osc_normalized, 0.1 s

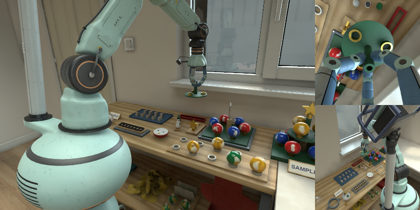R 499 -167 238, 0 1 -100, 100 -1 0, 10, tips 0 -12 146, 14 6 146, -10 6 146. Base. Camera -394 -516 450, 79 52 -32, 54 -84 -4

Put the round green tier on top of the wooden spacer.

[-0.014, -0.142, 0.010, -0.001, 0.000, 0.013, 1.00, 0.000, 0.000, 0.000, 0.000, 0.000, 0.000, 0.000, 0.000, 0.000, 0.000, 0.000, 0.000]
